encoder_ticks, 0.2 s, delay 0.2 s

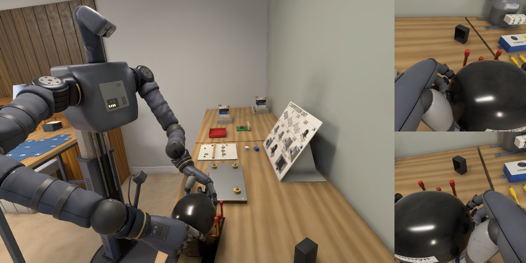R joints 63 59 -93 81 135 -19 -7, 590 -248 94, -6 69 -72, 100 4 -4, 52, tips -2 3 122, 11 96 124, 6 44 69, -10 41 62, -21 40 56. L joints 31 1 -56 84 -5 -58 99, 574 -140 92, 21 -65 -73, -94 -34 3, 54, tips -6 0 121, 11 -94 124, 6 -44 70, -10 -41 63, -22 -40 57. Torso joints 766. Base. Camera 873 -627 538, -48 82 -32, 88 48 -8
2767,2714,989,2974,3580,1829,1969,52,-2,3,122,11,96,124,6,44,69,-10,41,62,-21,40,56,2405,2063,1409,3008,1991,1393,3175,54,-6,0,121,11,-94,124,6,-44,70,-10,-41,63,-22,-40,57,766,0,0,2048

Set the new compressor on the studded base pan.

2845,2733,931,3038,3536,1836,2063,37,14,17,125,16,76,125,6,44,70,-10,41,62,-21,40,56,2419,2049,1417,3050,2012,1351,3170,39,14,-13,124,15,-78,126,6,-44,71,-10,-41,64,-21,-39,57,768,0,0,2048
